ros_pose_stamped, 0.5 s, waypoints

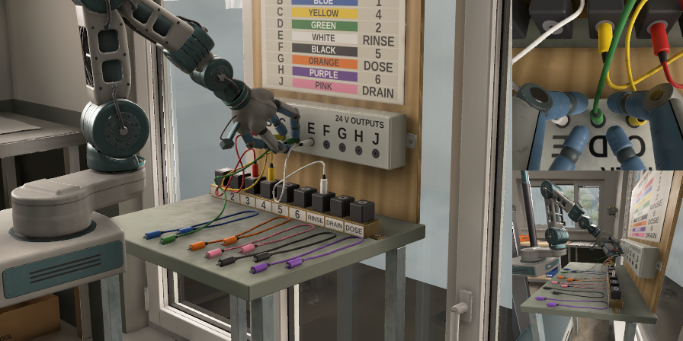R 627 -11 158, 77 1 -64, 45 71 54, 34, tips 0 -27 157, 27 0 157, 0 26 157, -26 0 157. Base. Camera -643 -1367 523, 64 73 -23, 75 -66 -2
pose: {position: {x: 0.6275, y: -0.0112, z: 0.1581}, orientation: {x: 0.342, y: 0.839, z: 0.165, w: 0.390}}
gripper: {position: 0.0342}
thumb: {thumb_x: 0.0000, thumb_y: -0.0269, thumb_z: 0.1574}
index: {index_x: 0.0268, index_y: 0.0000, index_z: 0.1572}
middle: {middle_x: 0.0000, middle_y: 0.0264, middle_z: 0.1571}
ring: {ring_x: -0.0262, ring_y: 0.0000, ring_z: 0.1574}
base: {forward: 0.0000, left: 0.0000, turn_left: 0.000}

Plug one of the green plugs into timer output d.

pose: {position: {x: 0.6275, y: -0.0125, z: 0.1566}, orientation: {x: 0.342, y: 0.839, z: 0.165, w: 0.389}}
gripper: {position: 0.0045}
thumb: {thumb_x: 0.0000, thumb_y: -0.0100, thumb_z: 0.1537}
index: {index_x: 0.0057, index_y: 0.0000, index_z: 0.1515}
middle: {middle_x: 0.0000, middle_y: 0.0063, middle_z: 0.1514}
ring: {ring_x: -0.0051, ring_y: 0.0000, ring_z: 0.1517}
base: {forward: 0.0002, left: 0.0000, turn_left: 0.000}
